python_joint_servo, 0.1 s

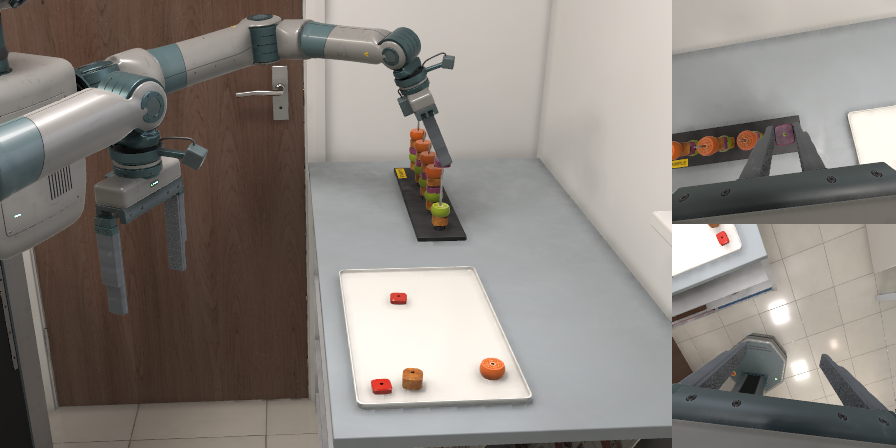R joints 107 44 -87 121 -72 96 -101, 486 -191 1075, 0 0 -100, 0 -100 0, 128. L joints 109 74 -106 86 -100 74 40, 643 664 1005, 36 19 -92, 46 -89 0, 33. Torso joints 673. Base. Camera 1161 -1058 1644, -37 83 -41, 91 41 0
right.servo_j([1.869, 0.766, -1.512, 2.116, -1.249, 1.683, -1.766])
right.gripper.move(0.128)
left.servo_j([1.899, 1.300, -1.850, 1.493, -1.751, 1.288, 0.693])
left.gripper.move(0.033)
torso.move(0.673)
base.move(0.000, 0.000, 0.000)

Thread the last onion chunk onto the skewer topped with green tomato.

left.servo_j([1.865, 1.302, -1.858, 1.497, -1.760, 1.248, 0.704])
left.gripper.move(0.032)
